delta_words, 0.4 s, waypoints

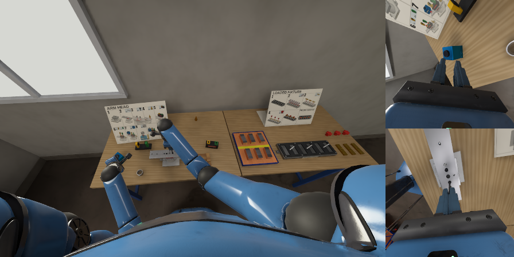R -137 724 395, 0 100 0, -2 0 100, 4. L -459 746 315, -40 71 58, 42 71 -57, 22. Base. Camera 889, 0 80 60, 100 0 0

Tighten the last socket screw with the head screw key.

R up 6 cw 17 close 4 L away 1 B500500500
